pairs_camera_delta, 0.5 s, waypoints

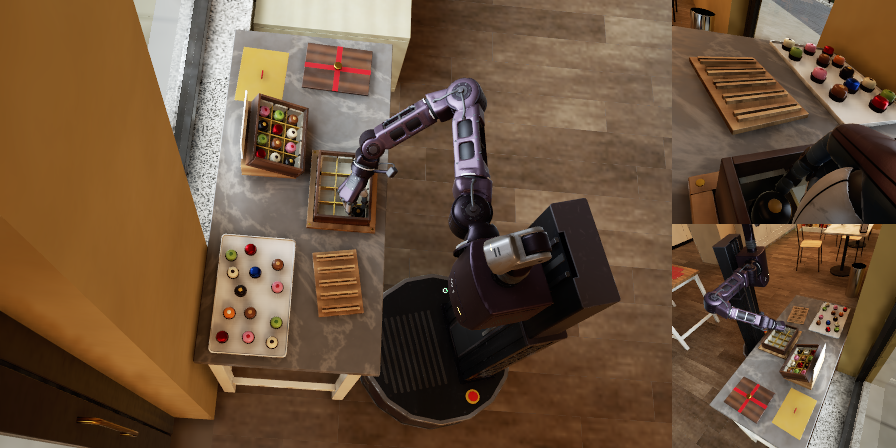R 60 -38 1967, 18 58 79, -75 61 -28, 15, tips 13 21 105, 13 61 106, 6 37 58, -8 35 51, -18 34 47. Base. Camera 2683, 8 -34 -94

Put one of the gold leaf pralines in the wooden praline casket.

position x=+0 y=-2 z=-3 grip=+14 thumb thumb_x=-2 thumb_y=-13 thumb_z=+0 index index_x=+0 index_y=+5 index_z=+0 middle middle_x=+0 middle_y=+0 middle_z=+2 ring ring_x=+0 ring_y=+0 ring_z=+2 little little_x=+1 little_y=-1 little_z=+1 | base forward=+0 left=+0 turn_left=+0.0
